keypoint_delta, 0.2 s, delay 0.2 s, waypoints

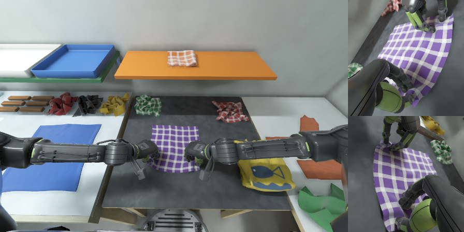R 81 595 252, 0 100 0, -77 0 64, 20, tips 14 21 124, 23 57 125, 6 56 125, -10 40 66, -21 39 59. L -103 594 258, -1 100 0, -68 0 -73, 8, tips 14 -34 124, 23 -58 125, 6 -57 125, -10 -40 66, -21 -39 59. Base. Camera 610, 0 75 66, 100 0 0

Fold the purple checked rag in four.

R498503503492500506505500495t500501500i500493500m500492500r500500500l500500500 L501502503507500507496500495t501492500i500507500m500508500r500500500l500500501 B499500500
